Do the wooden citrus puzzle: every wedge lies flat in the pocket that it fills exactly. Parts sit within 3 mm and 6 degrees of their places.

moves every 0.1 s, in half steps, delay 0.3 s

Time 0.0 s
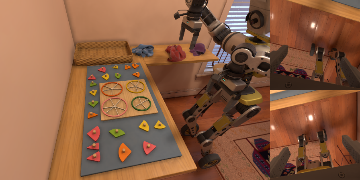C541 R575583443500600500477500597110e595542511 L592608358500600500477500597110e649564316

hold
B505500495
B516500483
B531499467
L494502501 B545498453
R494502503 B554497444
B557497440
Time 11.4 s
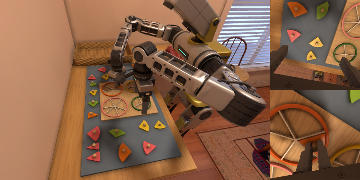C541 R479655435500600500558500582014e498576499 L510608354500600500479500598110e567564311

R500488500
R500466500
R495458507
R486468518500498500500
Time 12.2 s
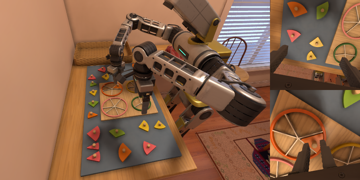C541 R477648437500600500557500582022e500573502 L510608354500600500479500598110e567564311

R435502585e513506537
R440508578500496500500e511508529
R453520562500496500500
R467530543
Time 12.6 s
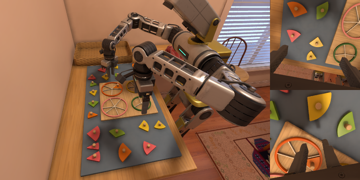C541 R464646453500600500555500584031e502574511 L510608354500600500479500598110e567564311

R481526525
R492512509
hold
hold
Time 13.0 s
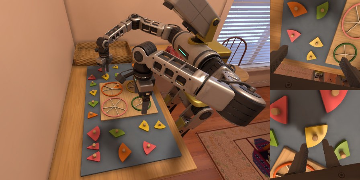C541 R455651465500600500553500585031e503577515 L510608354500600500479500598110e567565311

hold
R500522500502498500500
R498540502
R498534502
R500516500
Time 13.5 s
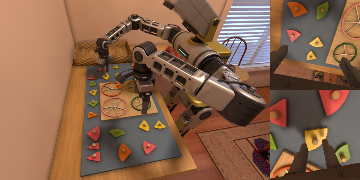C541 R455652465500600500553500585031e503578515 L510608354500600500479500598110e567565311

hold
R500502500
hold
R500500500500500500469
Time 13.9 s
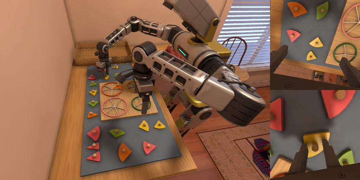C541 R454658466500600501552500585031e503581514 L510608354500600500479500598110e567565311

hold
hold
hold
hold
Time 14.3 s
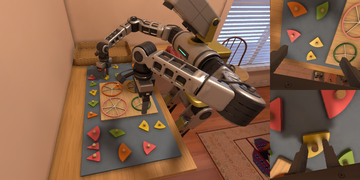C541 R454658466500600501552500585012e503581514 L510608354500600500479500598110e567565311

hold
R500478500
R502456498
R513446494
R531448488500498500500
R556460476500494500500
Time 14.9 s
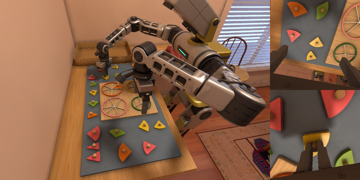C541 R454657466500600501552500585011e503580514 L510608354500600500479500598110e567565311

R577476468500492500500
R595488461500490498500e511480514
R606494457500488498500e507480505
R611498454500488498500e502484498
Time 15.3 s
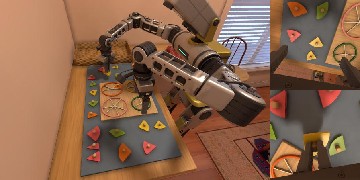C541 R461646463499600500550500586011e505575518 L510608354500600500479500598110e567565311

R611500454498488500500e498488489
R609500454498490500500
R608500456500490498500
R602504459500490498500
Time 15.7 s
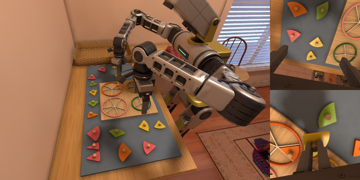C541 R483644454499600501543499590011e507571519 L510608354500600500479500598110e567564311

R588508464500490500500
R564512474
R540518481500496498500
R520530492e490510480
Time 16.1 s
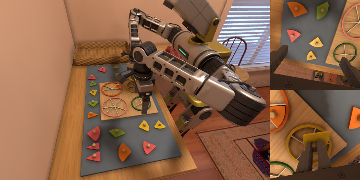C541 R507645445499600501536500593011e504569513 L510608354500600500479500598110e567564311

R506538499e492516488
R500526500e496508497
Re500502500
hold
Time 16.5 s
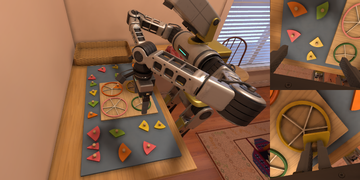C541 R517649440500600501533499595011e501570506 L510608354500600500479500598110e567564311

hold
R500504500
R498510500
R500516500
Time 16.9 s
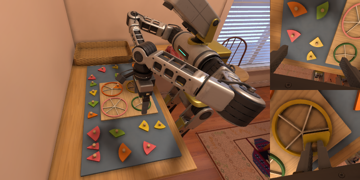C541 R517652440500600501533499595011e501571505 L510608354500600500479500598110e567565311

R500516500
R500510500
R500504500
hold
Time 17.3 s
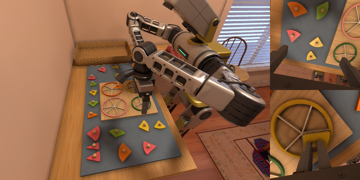C541 R517655440500600501533499595011e500573505 L510608354500600500479500598110e567565311

hold
R500500500500500500511
hold
hold
hold
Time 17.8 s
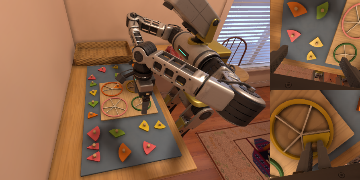C541 R517655440500600501533499595011e500573505 L510608354500600500479500598110e567565311

R500488500
R500466500
R498456508
R496466520500498500500
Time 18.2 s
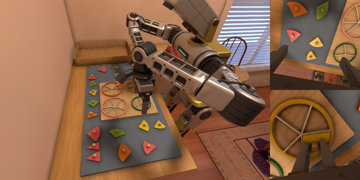C541 R517655440500600501533499595022e500573505 L510608354500600500479500598110e567565311

R494480540500498500509
R490490561500498500500
R486494583500498500500e547502595
R484498595500496500500e561508604
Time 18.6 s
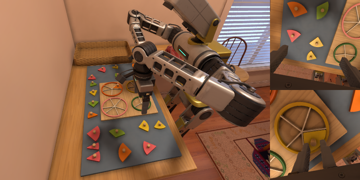C541 R516648442500600501532500595022e503569509 L510608354500600500479500598110e567565311

R486504595
R487510589500498500500
R488518571500498500500
R492528549
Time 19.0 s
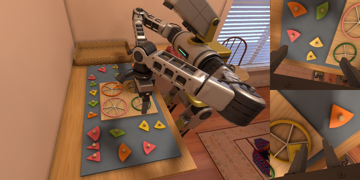C541 R513646459499600500530500595031e512570528 L510608354500600500479500598110e567564311

R495526527
R498514510
hold
R500500500
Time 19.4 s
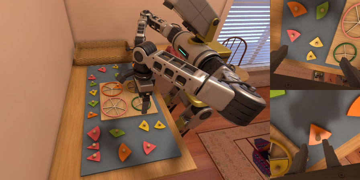C541 R511650474500600499529501596031e526577543 L510608354500600500479500598110e567565311

hold
R500510500
R500530498
R500536498e489522492
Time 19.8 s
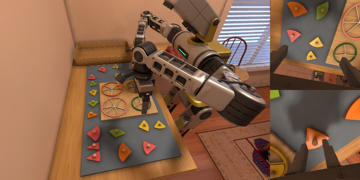C541 R511652476500600500529500596031e526578544 L510608354500600500479500598110e567564311

R500524500
R500510502
hold
R500500500
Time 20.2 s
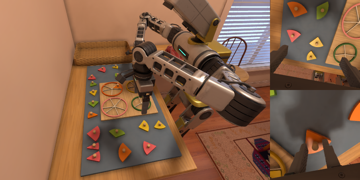C541 R511658476500600500529500596031e525580543 L510608354500600500479500598110e567565311

R500500498500500500469
hold
hold
hold
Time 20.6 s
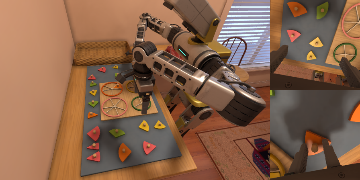C541 R511658476500600500529500596020e525581543 L510608354500600500479500598110e567565311

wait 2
R500478500
R498456500
R492446490500510498500
R482448478500526498500
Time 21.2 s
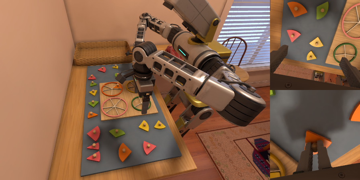C541 R511658476500600500529500596011e525581543 L510608354500600500479500598110e567565311

R463460458502546500500
R450476441502564500500
R440488429500578500500e437472427
R434496422498586502500e440474419
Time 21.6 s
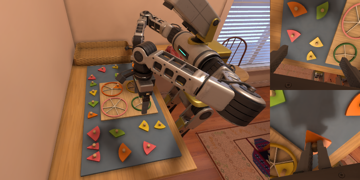C541 R508647472500600500541500591011e524578542 L510608354500600500479500598110e567565311

R430498419500590502500
R430500419500590502500
R430500419500590502500
R432500422500590502500
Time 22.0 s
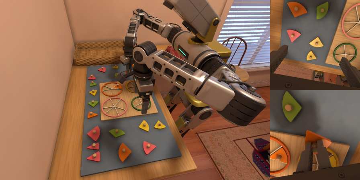C541 R495644457500600501585499552011e511572527 L510608354500600500479500598110e567564311

R432500422500590502500
R432502422500588502500e477502408
R435504426500582502500e485502411
R443508436500574502500
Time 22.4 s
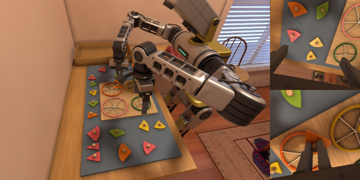C541 R480644439500600501599500487011e502571507 L510608354500600500479500598110e567564311

R458512455500554502500
R473518472500534502500
R486530489500518502500
R496538497
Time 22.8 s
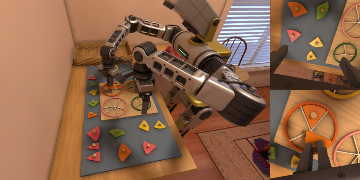C541 R467645423500600501576500435011e498573488 L510608354500600500479500598110e567564311

R500528500
R500510502
hold
hold
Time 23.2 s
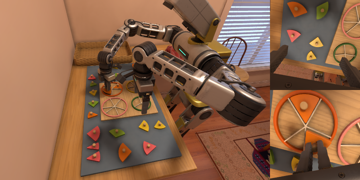C541 R465652421500600500568500426011e497577482 L510608354500600500479500598110e567564311

R500504500
R500510500
R500516500
R500516500
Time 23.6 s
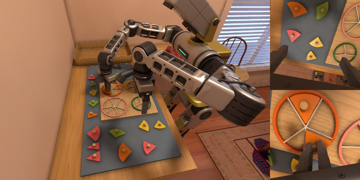C541 R464652421500600500568501426011e497577482 L510608354500600500479500598110e567564311

R500510500
R500504500500500498500
hold
hold
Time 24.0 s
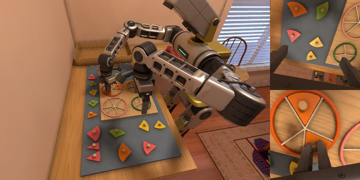C541 R464655421500600500568501427011e497579482 L510608354500600500479500598110e567564311

hold
R500502500500500500511
hold
hold
hold
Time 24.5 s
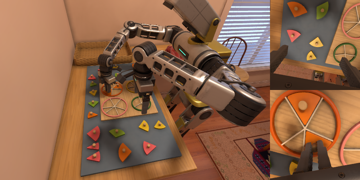C541 R464655421500600501568500427011e497579482 L510608354500600500479500598110e567564311

R500494500
R500476500
R498456500
R485458501500500502500
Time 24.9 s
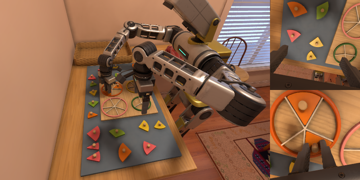C541 R464656421500600501568500427022e497579482 L510608354500600500479500598110e567564311

R471472501497500504509
R449484500495500505500
R433492501493498507500
R424504502490498508500
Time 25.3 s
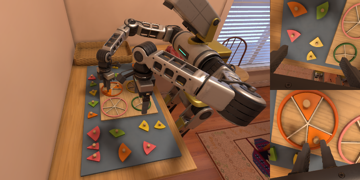C541 R462648421499600500568501426024e497576482 L510608354500600500479500598110e567564311

R425512500492498509500
R441522501495500507500
R463530501495500505500
R482522500497500504500
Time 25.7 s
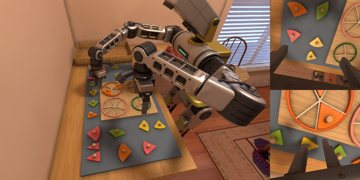C541 R448647421494600494569500427031e497579480 L510608354500600500479500598110e567564311

hold
R500500500
hold
R500504502
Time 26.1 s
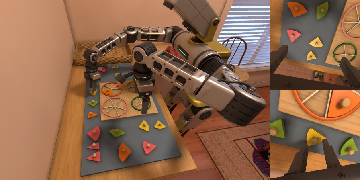C541 R441652421492599492569500427031e497584475 L510608354500600500479500598110e567564311

R498520500
R498536500
R498532500
R500518500
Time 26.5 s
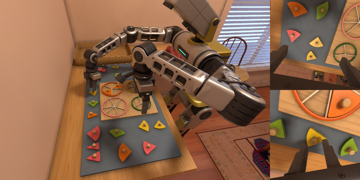C541 R441652422491599492569500427031e497584475 L510608354500600500479500598110e567564311

hold
hold
hold
R500500500500500500469
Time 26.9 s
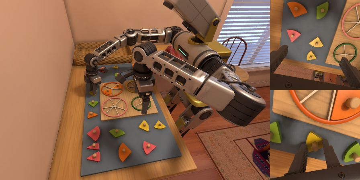C541 R440658421491599492569500427031e497588474 L510608354500600500479500598110e567564311

hold
hold
hold
hold
hold
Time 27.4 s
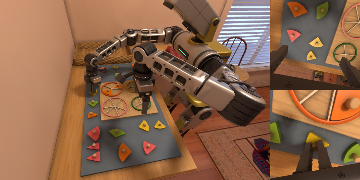C541 R441658421491599492569500427012e497588474 L510608354500600500479500598110e567564311

R500478500
R502456500
R513446507500502500500
R532448512500504500500
R559460524500508500500
R585476533500510498500e508448583
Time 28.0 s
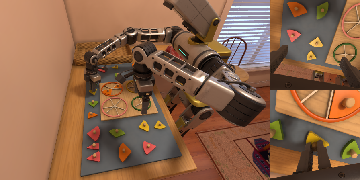C541 R441652421491599492569500427011e497583477 L510608354500600500479500598110e567564311

R604488541500512498500
R614494543500514498500
R618498543500514498500
R619500546500514498500
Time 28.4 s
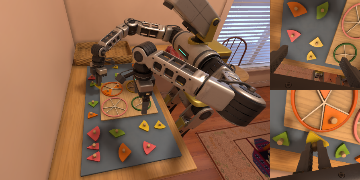C541 R453645426490599492565500424011e497575489 L510608354500600500479500598110e567564311

R619502546500514498500e525474558
R618502545500514498500e525476548
R608504541500512498500
R595508535500512500500
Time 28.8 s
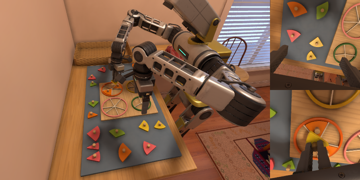C541 R481644437489599493555500417011e503566509 L510608354500600500479500598110e567564311

R570514526500510500500
R544518517
R521530508500502498500
R507538503
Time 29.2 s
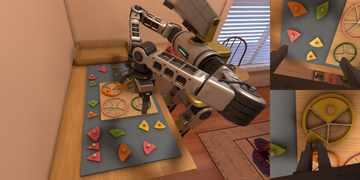C541 R501645445489599494548500413011e507564515 L510608354500600500479500598110e567564311

R502528500
hold
hold
hold
